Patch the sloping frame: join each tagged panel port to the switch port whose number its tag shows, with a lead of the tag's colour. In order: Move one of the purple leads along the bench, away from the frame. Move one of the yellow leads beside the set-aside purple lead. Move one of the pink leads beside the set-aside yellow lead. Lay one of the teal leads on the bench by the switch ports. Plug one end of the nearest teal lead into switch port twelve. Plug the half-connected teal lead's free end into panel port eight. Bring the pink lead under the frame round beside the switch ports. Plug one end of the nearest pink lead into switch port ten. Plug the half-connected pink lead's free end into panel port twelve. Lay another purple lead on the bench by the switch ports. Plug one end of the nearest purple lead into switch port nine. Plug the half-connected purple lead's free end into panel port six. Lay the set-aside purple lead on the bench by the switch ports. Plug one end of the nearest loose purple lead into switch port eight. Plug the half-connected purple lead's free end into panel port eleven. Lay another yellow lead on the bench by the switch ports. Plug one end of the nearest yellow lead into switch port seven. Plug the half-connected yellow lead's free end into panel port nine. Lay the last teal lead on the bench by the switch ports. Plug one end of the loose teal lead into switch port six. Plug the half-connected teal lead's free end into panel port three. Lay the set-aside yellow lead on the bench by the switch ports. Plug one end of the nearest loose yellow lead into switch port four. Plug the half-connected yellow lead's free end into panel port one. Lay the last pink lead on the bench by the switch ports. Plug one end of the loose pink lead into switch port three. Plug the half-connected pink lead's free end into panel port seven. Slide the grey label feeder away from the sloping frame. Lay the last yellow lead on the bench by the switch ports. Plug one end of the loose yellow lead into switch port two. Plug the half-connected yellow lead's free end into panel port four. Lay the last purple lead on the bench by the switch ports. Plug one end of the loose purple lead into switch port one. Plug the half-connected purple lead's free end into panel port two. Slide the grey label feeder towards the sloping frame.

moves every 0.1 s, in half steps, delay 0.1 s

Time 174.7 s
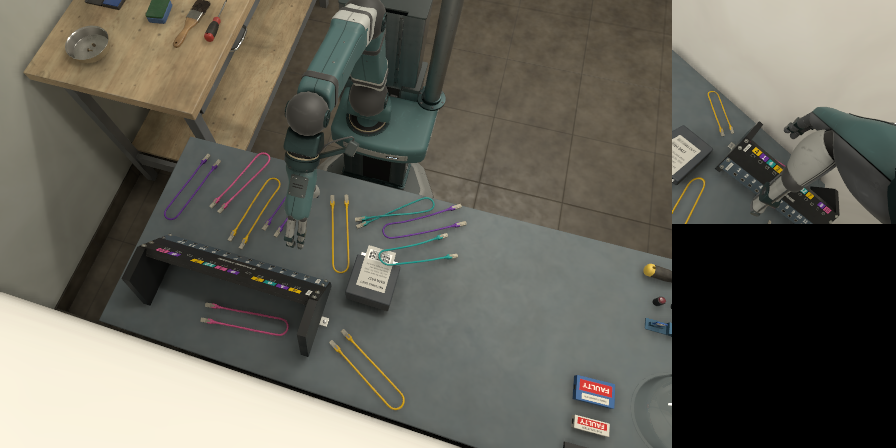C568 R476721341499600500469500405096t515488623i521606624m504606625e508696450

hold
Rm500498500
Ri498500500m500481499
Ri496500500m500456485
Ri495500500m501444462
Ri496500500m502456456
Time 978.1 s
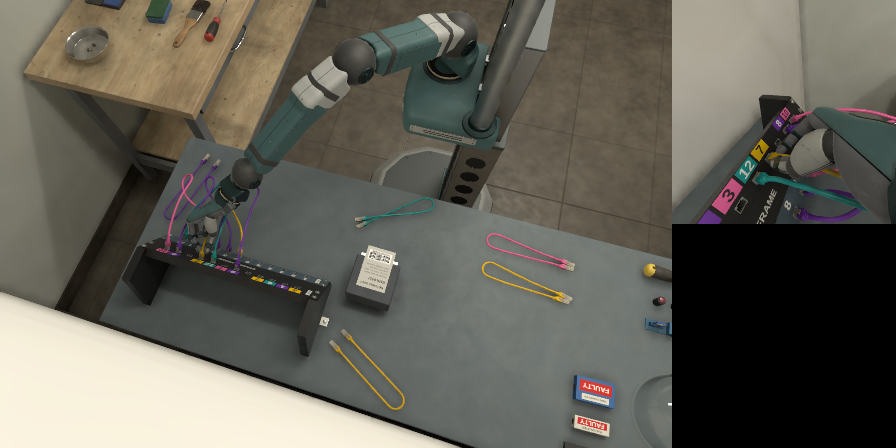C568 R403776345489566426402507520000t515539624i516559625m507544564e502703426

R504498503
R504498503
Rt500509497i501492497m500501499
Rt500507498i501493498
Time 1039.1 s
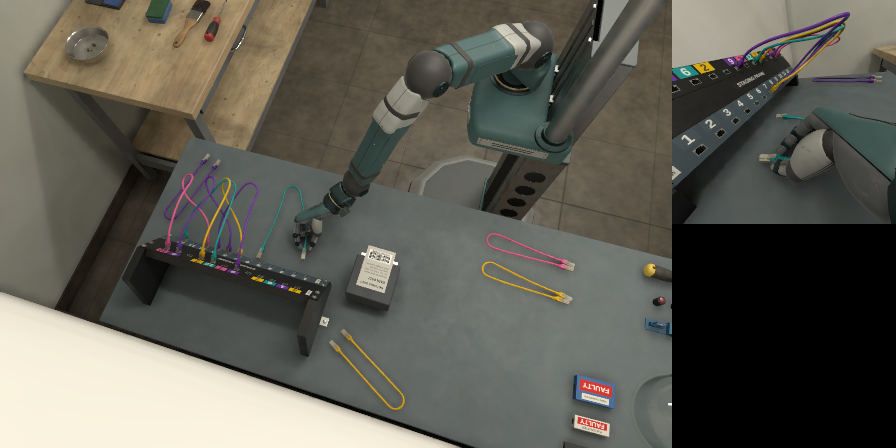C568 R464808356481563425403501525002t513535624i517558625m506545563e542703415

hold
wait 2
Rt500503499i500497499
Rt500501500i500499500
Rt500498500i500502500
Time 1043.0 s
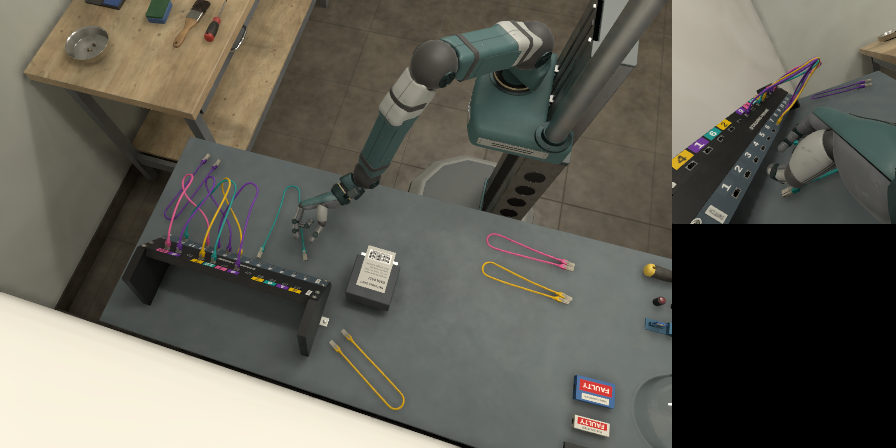C568 R469788357470535411405500532012t515528624i516566625m507543574e545694416

R609440478500486500500
R593450481500488500500
R569462483498490501500
R548474489498494501500
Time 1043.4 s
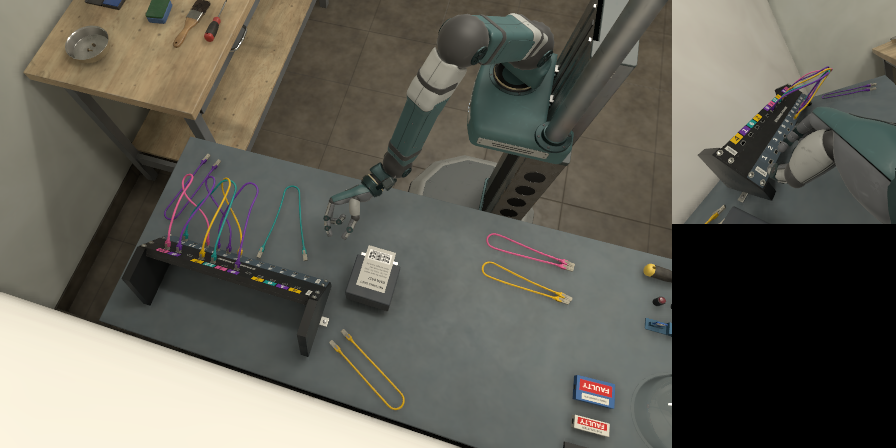C568 R491776354478535409403499523012t515528624i516566625m507543574e556679416

R525488493500496500500
R509496496
hold
hold
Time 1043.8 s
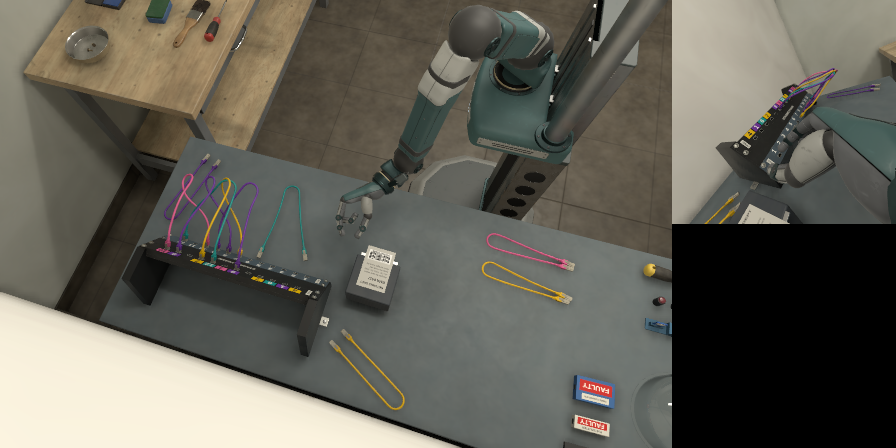C568 R497773353481535408402499520012t515528624i516566625m507543574e560675416

hold
hold
B504500500
B514500500
B529500500
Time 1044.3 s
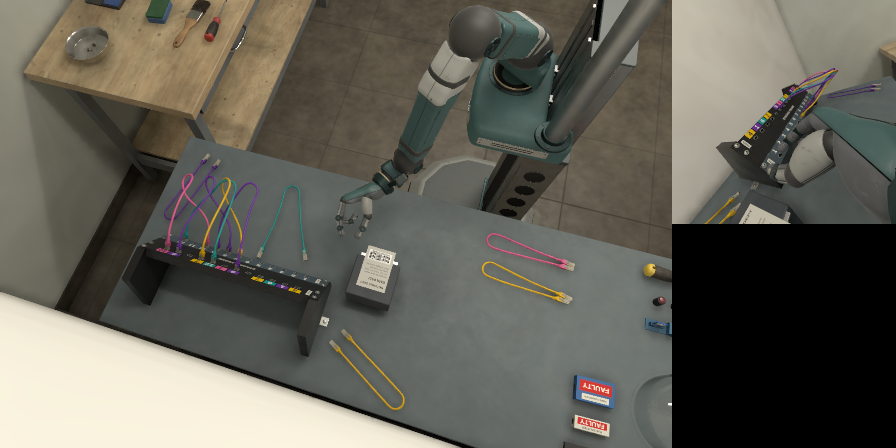C568 R497772352481535408402499520012t515528624i516566625m507543574e560675416

B543500499
B554500499
B560500498
B561500499
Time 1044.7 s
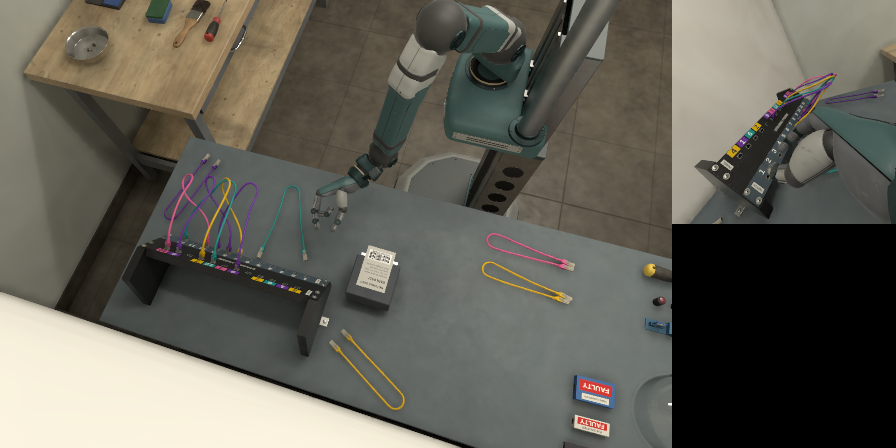C568 R481772357481535408402499520012t515528624i516566625m507543574e544675421

B558500499
B551500499
B540500499
B526500499
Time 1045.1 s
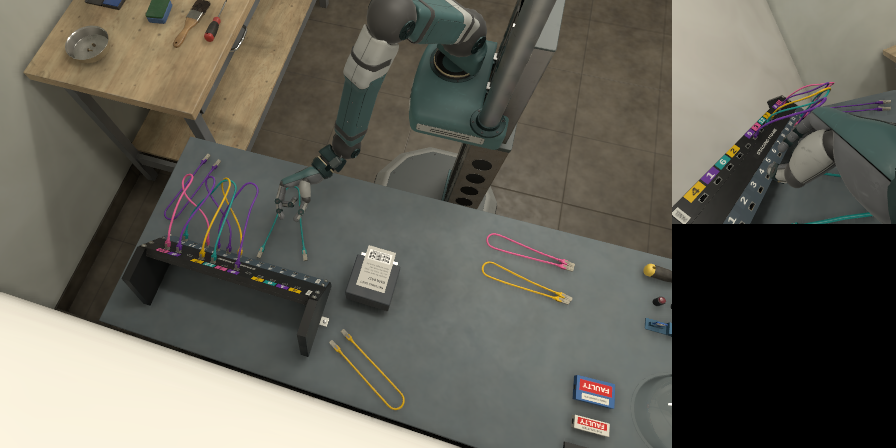C568 R456773366481535408402499520012t515528624i516566625m507543574e521675429

hold
R504498498500500500500
hold
hold
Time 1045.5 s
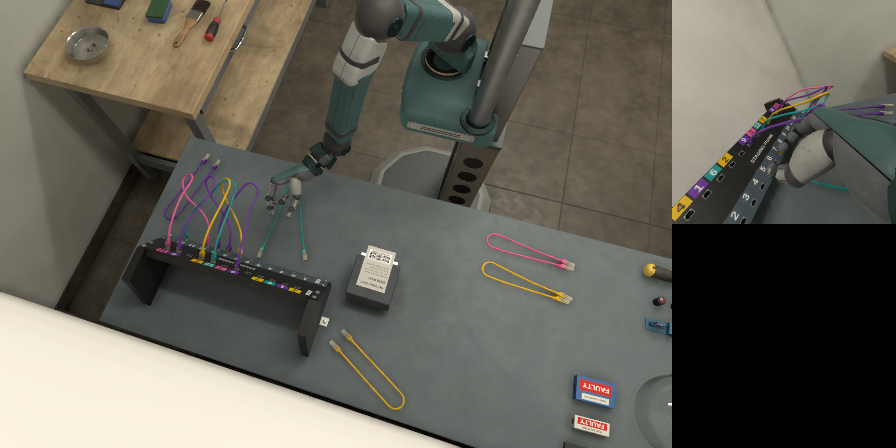C568 R452772367481535408402499520012t515528624i516566625m507543574e515675431

R497500504
hold
hold
R500500500
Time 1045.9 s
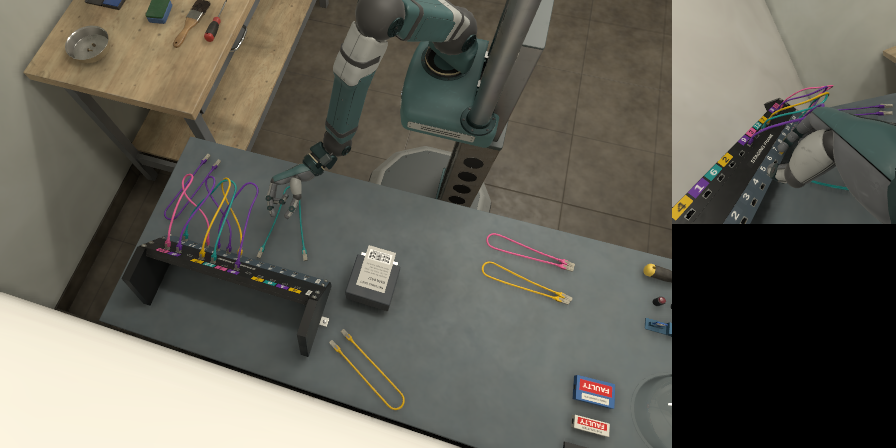C568 R452772367481535408402500520012t515528624i516566625m507543574e515675431

hold
hold
R500502500e507506506
R500516500
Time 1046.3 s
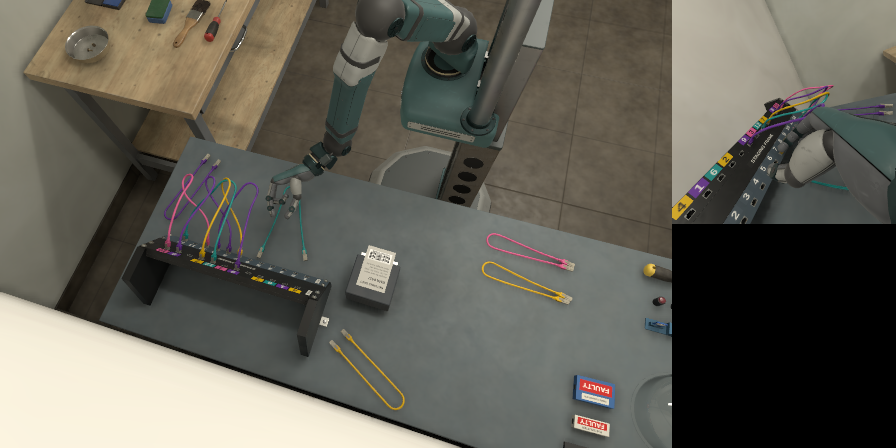C568 R452772367481535408402500520012t515528624i516566625m507543574e515675431

R501532502
R498552501
R498574501
R496594500
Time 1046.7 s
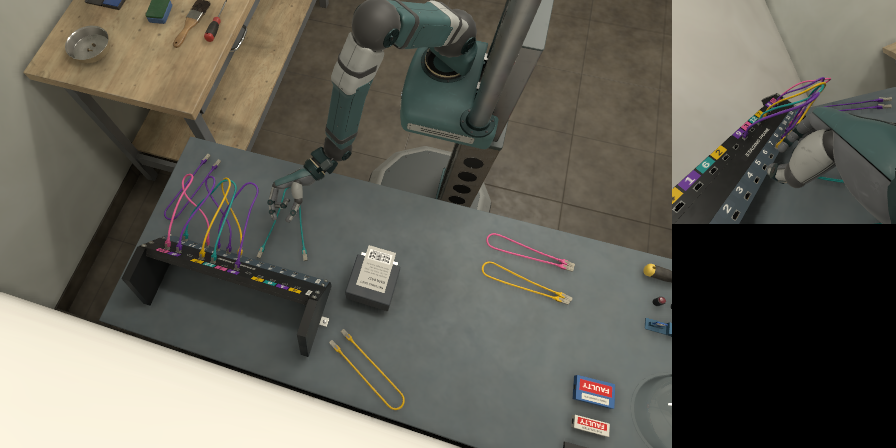C568 R452781367481535408402500520012t515528624i516566625m507543574e513680429

R492602497
R476588491500502500500
R462568485
R455544479500502500500
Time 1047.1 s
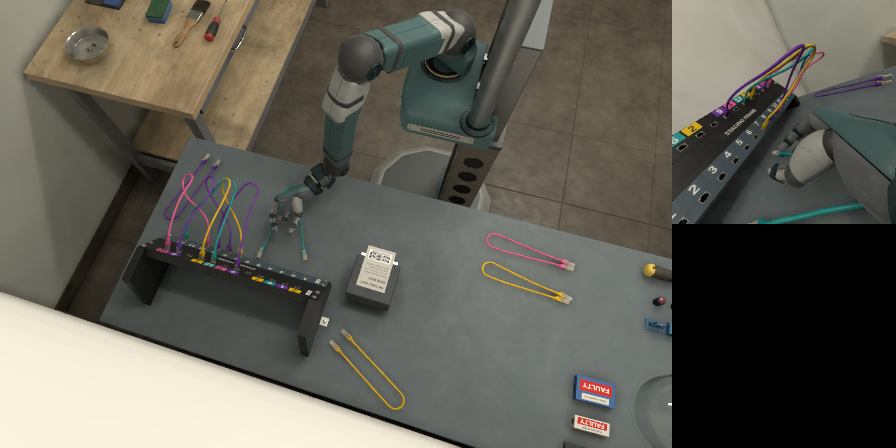C568 R449800365480535408402499521012t515528624i516566625m507543574e505697423

R455528479
R458516482500502500500
R465512488
R482508495
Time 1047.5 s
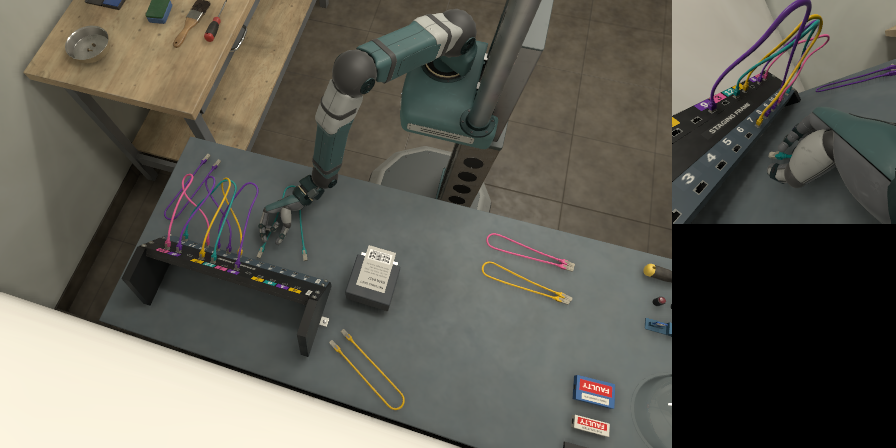C568 R441805361479535409402499522012t515528624i516566625m507543574e502706421

R493500499
hold
hold
hold
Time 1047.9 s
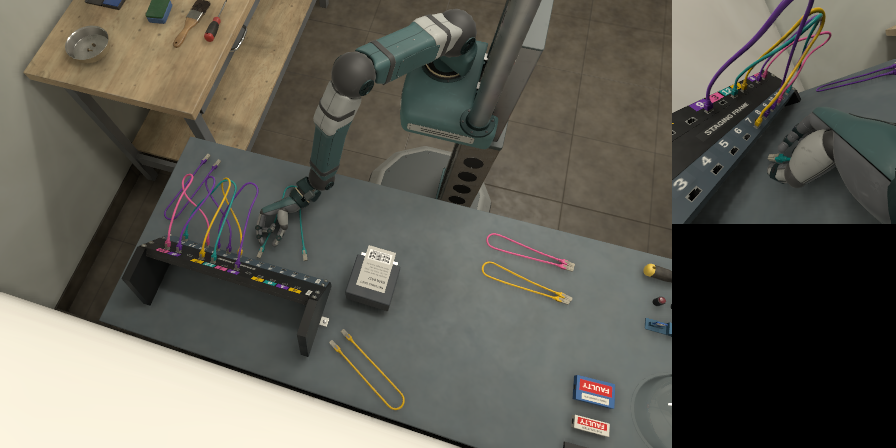C568 R438806360479535409403499522012t515528624i516566625m507543574e501708422

R489504494
R477508489
R474514488500502500500
R483516492
R492516497
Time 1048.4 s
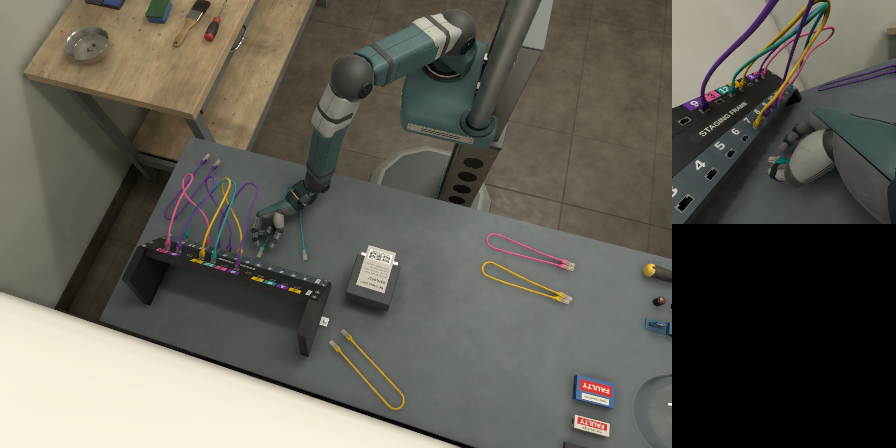C568 R435808358479535409403500523012t515528624i516566625m507543574e501711421

R498514501
R498508501500500500500
hold
hold
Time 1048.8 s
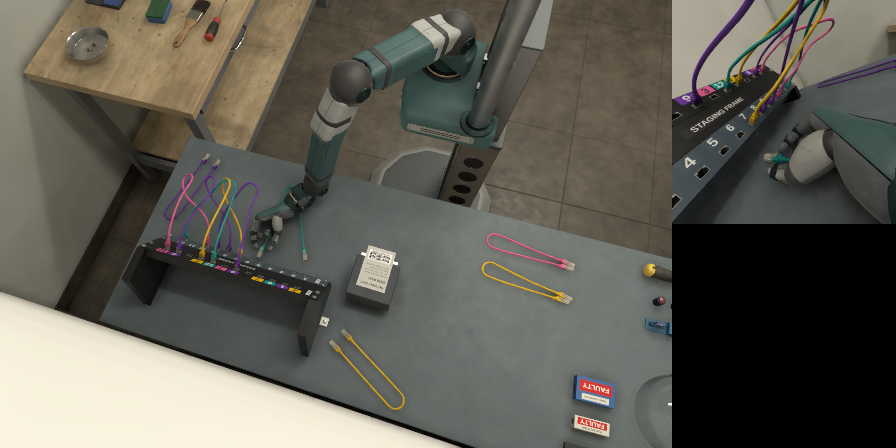C568 R434810358478535409403500523012t515528624i516566625m507543574e500714421

Rt500500501
hold
Rt499504500i500495500
Rt499505500
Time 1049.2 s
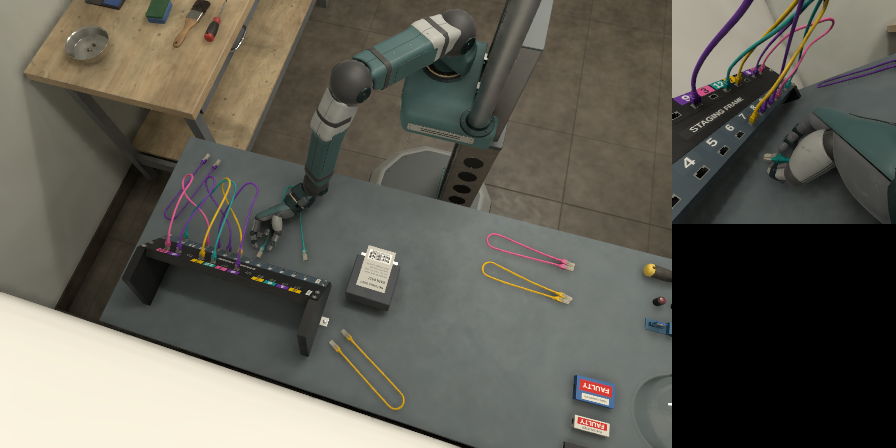C568 R434810358478535409403500523012t516528625i516566625m507543574e500714421

Rt499506500i500495500
Rt499505500i500495500
Rt499505500i500495500
Rt499506500i500495500
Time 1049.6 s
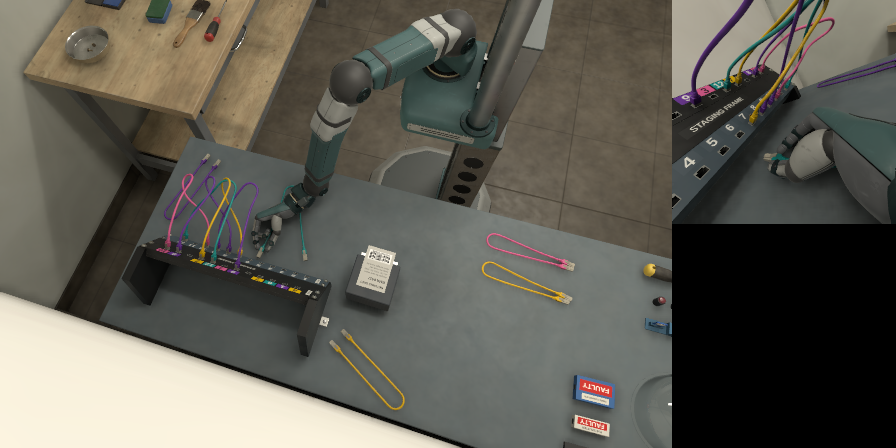C568 R434810358478535409403500523005t516533625i516561625m507543574e500714421

Rt500505499i501495499
Rt500512496i502488496m500500498
Rt500519493i503482493m500500497
Rt501520493i503481493
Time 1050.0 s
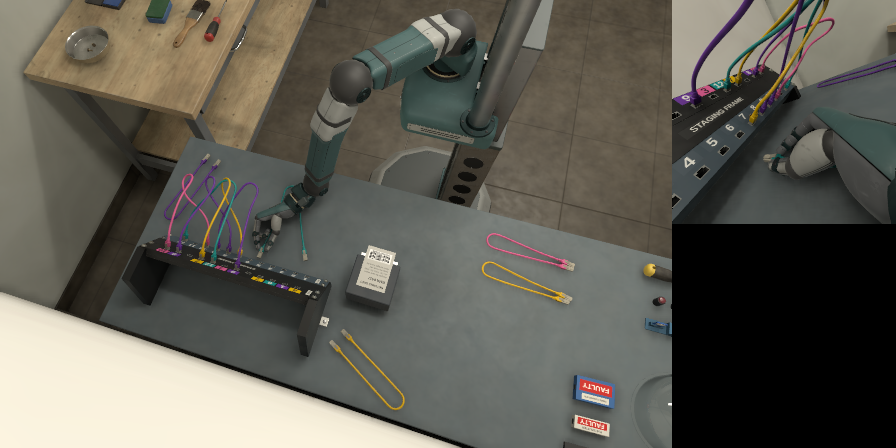C568 R434810358478535409403500523001t516535625i516559626m507543574e500714421

Rt501517495i503484495m500500497
Rt500514496i502487496m500500497
Rm500500497
Rm500500497
